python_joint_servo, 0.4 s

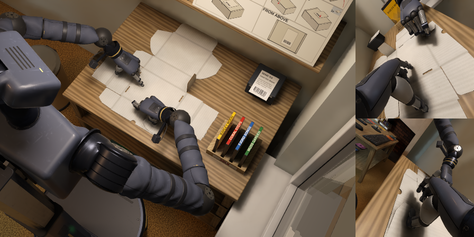R joints 20 43 -54 97 94 -42 -69, 395 -75 797, 5 32 -94, 10 94 33, 29, tips 16 16 107, 16 79 108, 6 43 74, -10 40 66, -21 39 59. L joints 59 32 -91 79 97 -39 -53, 500 61 792, 1 -1 -100, -8 100 -1, 72, tips 14 13 123, 15 -105 124, 6 -44 74, -10 -40 66, -21 -39 60. Torso joints 760. Base. Camera -124 -498 2228, 37 19 -91, 52 -85 3
right.servo_j([0.357, 0.743, -0.942, 1.702, 1.648, -0.730, -1.210])
right.gripper.move(0.029)
right.move_thumb(0.016, 0.016, 0.107)
right.move_index(0.016, 0.079, 0.108)
right.move_middle(0.006, 0.043, 0.074)
right.move_ring(-0.010, 0.040, 0.066)
right.move_little(-0.021, 0.039, 0.059)
left.servo_j([1.024, 0.552, -1.595, 1.370, 1.698, -0.689, -0.925])
left.gripper.move(0.072)
left.move_thumb(0.014, 0.013, 0.123)
left.move_index(0.015, -0.105, 0.124)
left.move_middle(0.006, -0.044, 0.074)
left.move_ring(-0.010, -0.040, 0.066)
left.move_little(-0.021, -0.039, 0.060)
torso.move(0.760)
base.move(0.000, 0.000, 0.000)

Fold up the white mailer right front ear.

right.servo_j([0.358, 0.797, -0.904, 1.754, 1.703, -0.766, -1.212])
right.gripper.move(0.032)
right.move_thumb(0.016, 0.013, 0.108)
left.servo_j([1.003, 0.537, -1.597, 1.335, 1.708, -0.687, -0.952])
left.gripper.move(0.057)
left.move_thumb(0.016, -0.002, 0.127)
left.move_index(0.016, -0.091, 0.127)
left.move_ring(-0.010, -0.040, 0.067)
torso.move(0.759)
